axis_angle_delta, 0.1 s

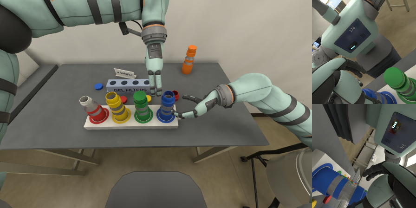R 387 -86 141, 50 74 -45, -82 57 1, 68, tips 13 -1 104, 18 80 105, 3 79 105. L 416 8 210, 0 1 -100, 99 17 0, 63, tips 13 -1 104, 18 -77 105, 3 -77 106. Base. Head 0 43. Camera 174 -2 441, 59 0 -81, 0 -100 0

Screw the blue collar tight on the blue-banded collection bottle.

right position: -0.3 -0.5 -2.6; rotation: 0.77 -0.54 0.33 9.1; gripper: 6.8; index: 0.0 0.0 0.0; middle: 0.0 0.0 0.0
left position: -0.5 -4.2 -1.1; rotation: -0.06 0.00 1.00 15.5; gripper: 6.3; thumb: 0.0 0.0 0.0; index: 0.0 0.0 0.0; middle: 0.0 0.0 0.0
base: 0.0 0.0 0.0
